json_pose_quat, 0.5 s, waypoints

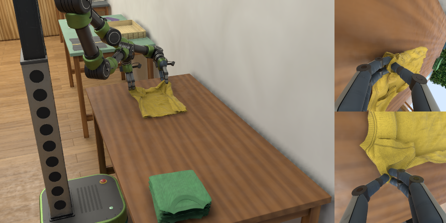R 382 175 47, 7 -29 -95, -1 -96 29, 0, tips 0 -10 145, 12 5 147, -12 5 147. L 599 173 50, 0 -64 -77, -1 -77 64, 0, tips 0 8 146, 12 -6 148, -12 -6 147. Base. Camera -51 -1871 876, 27 86 -43, 95 -31 -3
{"right": {"position": [0.382, 0.175, 0.047], "rotation": [0.146, 0.989, 0.001, 0.035], "gripper": 0.000, "thumb": [0.000, -0.010, 0.145], "index": [0.012, 0.005, 0.147], "middle": [-0.012, 0.005, 0.147]}, "left": {"position": [0.599, 0.173, 0.050], "rotation": [0.342, 0.940, -0.003, 0.001], "gripper": 0.000, "thumb": [0.000, 0.008, 0.146], "index": [0.012, -0.006, 0.148], "middle": [-0.012, -0.006, 0.147]}, "base": [0.000, 0.000, 0.000]}

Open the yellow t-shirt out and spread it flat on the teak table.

{"right": {"position": [0.382, 0.171, 0.025], "rotation": [0.155, 0.987, 0.001, 0.034], "thumb": [0.000, 0.006, 0.138], "index": [0.012, -0.007, 0.141], "middle": [-0.012, -0.008, 0.141]}, "left": {"position": [0.600, 0.160, 0.032], "rotation": [0.341, 0.940, -0.003, 0.001], "thumb": [0.000, -0.009, 0.137], "index": [0.012, 0.008, 0.141], "middle": [-0.012, 0.007, 0.141]}}
